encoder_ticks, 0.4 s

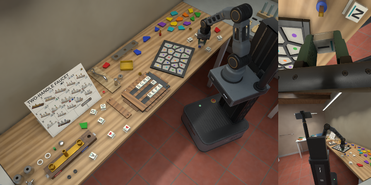R joints 83 16 124 0 39 37, 104 -362 96, 0 0 -100, -87 49 0, 33. Torso joints 516. Base. Camera 1080 772 1419, -20 -54 -82, -93 37 -1
2991,2232,3462,2042,2496,2463,33,516,0,0,2048

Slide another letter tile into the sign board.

2777,2219,3482,2054,2487,2767,22,516,0,0,2048
